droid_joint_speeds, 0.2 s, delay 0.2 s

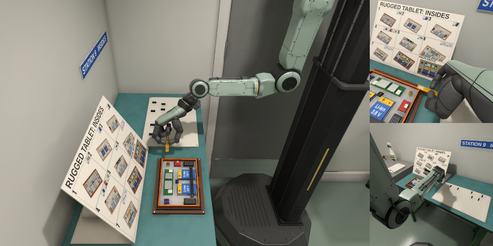R joints -3 -3 93 22 -51 5, 560 132 54, 1 42 -91, 100 -2 0, 0, tips 22 42 129, 25 68 130, 8 54 75, -14 51 67. Torso joints 792. Camera 526 906 761, -4 -79 -61, -100 3 3

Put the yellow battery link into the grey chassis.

[-0.67, 0.05, -0.07, -0.67, 0.10, 0.92, 1.00, 0.000, 0.000, 0.000, 0.000, 0.000, 0.000, 0.000, 0.000, 0.000, 0.000, 0.000, 0.000, 0.000]
